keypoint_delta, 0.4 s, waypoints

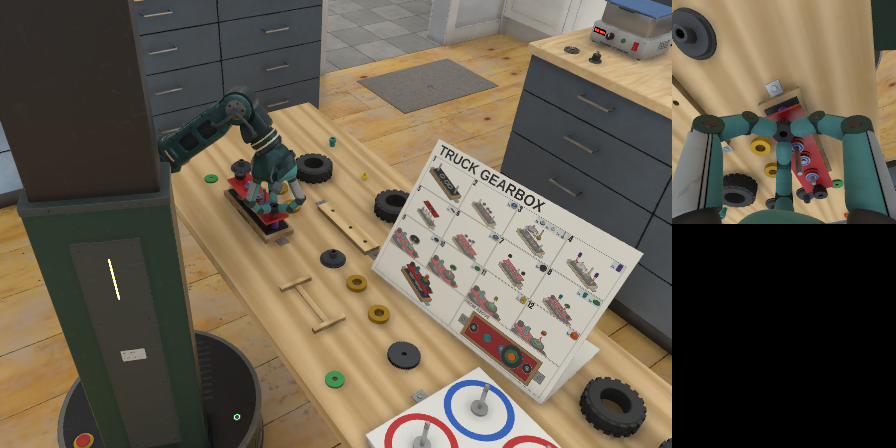R -94 768 997, 0 100 0, -94 0 35, 19, tips 0 -18 135, 15 9 136, -16 9 136. Base. Camera 836, 3 63 78, 100 -5 0

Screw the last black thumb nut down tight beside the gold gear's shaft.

R500505500487500505514501495t500512492i481489484m519489484
